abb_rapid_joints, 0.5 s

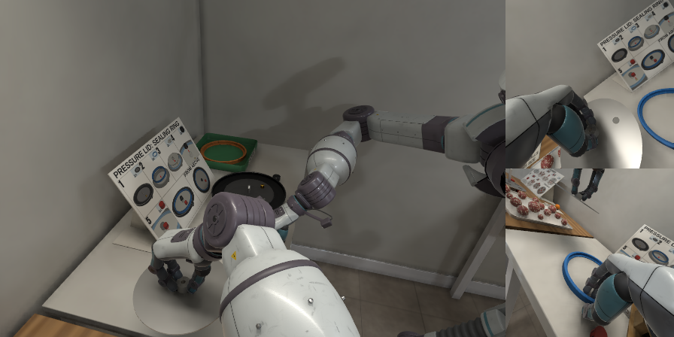R joints 98 44 -92 125 28 -58 65, 635 9 25, 15 10 -98, 84 51 18, 20, tips 21 37 153, 34 77 155, 9 78 155. L joints 97 65 -63 117 58 -74 48, 725 300 199, 4 -1 -100, -100 4 -4, 17, tips 21 -38 153, 33 -77 154, 8 -74 154. Torso joints 442. Camera 485 671 730, 24 -82 -52, -95 -30 5
T_ROB_R: MoveAbsJ [97.5,44.1,-92.1,124.7,27.9,-58.3,64.9], vmax, fine, tool0;
T_ROB_R: g_MoveTo 20.1;
T_ROB_R: Set_thumb [20.6,37.0,153.3];
T_ROB_R: Set_index [33.7,77.4,154.9];
T_ROB_R: Set_middle [9.1,77.6,154.6];
T_ROB_L: MoveAbsJ [97.1,65.3,-63.3,116.8,57.9,-74.0,48.3], vmax, fine, tool0;
T_ROB_L: g_MoveTo 17.1;
T_ROB_L: Set_thumb [21.1,-38.3,153.1];
T_ROB_L: Set_index [33.4,-77.3,153.9];
T_ROB_L: Set_middle [8.5,-74.2,153.7];
Set_torso [442.0];

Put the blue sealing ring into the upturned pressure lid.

T_ROB_R: MoveAbsJ [97.1,44.1,-92.2,124.5,27.0,-58.0,65.1], vmax, fine, tool0;
T_ROB_R: g_MoveTo 9.4;
T_ROB_R: Set_thumb [21.2,46.1,153.3];
T_ROB_R: Set_index [33.8,74.4,155.0];
T_ROB_R: Set_middle [9.2,74.8,154.7];
T_ROB_L: MoveAbsJ [97.1,65.2,-63.2,116.8,57.9,-74.1,48.3], vmax, fine, tool0;
T_ROB_L: g_MoveTo 2.4;
T_ROB_L: Set_thumb [24.0,-59.3,146.8];
T_ROB_L: Set_index [31.3,-63.7,149.1];
T_ROB_L: Set_middle [8.7,-65.9,149.8];
